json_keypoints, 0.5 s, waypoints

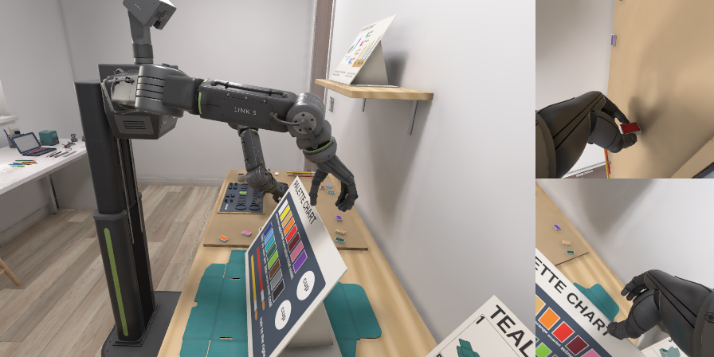R 609 -492 290, -16 1 -99, 97 21 -15, 47, tips 13 9 104, 18 69 105, 3 69 105, -11 69 102, -23 71 91. L 542 53 33, 0 64 -77, -100 0 0, 6, tips 13 -26 104, 13 -52 105, 5 -37 54, -8 -34 48, -18 -34 44. Base. Camera 478 -1075 563, 0 93 -36, 100 1 3
{"right": {"points": [628.1, -492.5, 408.8, 577.0, -498.7, 295.4, 641.4, -484.8, 285.2], "thumb": [12.6, 9.4, 104.5], "index": [17.7, 68.7, 105.2], "middle": [3.4, 68.5, 105.2], "ring": [-10.5, 68.8, 102.1], "little": [-23.0, 70.8, 91.5]}, "left": {"points": [541.9, -24.3, 124.6, 529.1, 52.8, 32.6, 555.5, 52.8, 32.6], "thumb": [12.7, -25.6, 104.3], "index": [12.9, -52.0, 105.2], "middle": [5.2, -37.0, 54.0], "ring": [-7.9, -34.2, 48.2], "little": [-17.9, -33.9, 43.6]}, "base": [0.0, 0.0, 0.000]}

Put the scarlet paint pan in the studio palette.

{"right": {"points": [628.0, -492.6, 408.7, 577.0, -498.8, 295.3, 641.3, -485.1, 285.1], "thumb": [12.5, 9.7, 104.5], "index": [17.6, 68.8, 105.1], "middle": [3.5, 68.7, 105.2], "ring": [-10.5, 69.4, 101.7], "little": [-22.7, 70.3, 91.4]}, "left": {"points": [545.0, 7.4, 161.7, 531.8, 56.3, 52.5, 551.8, 57.9, 52.6], "thumb": [13.6, -39.3, 99.8], "index": [15.0, -38.0, 100.5], "middle": [5.2, -38.0, 52.1], "ring": [-8.5, -35.5, 46.9], "little": [-17.6, -34.0, 43.4]}}
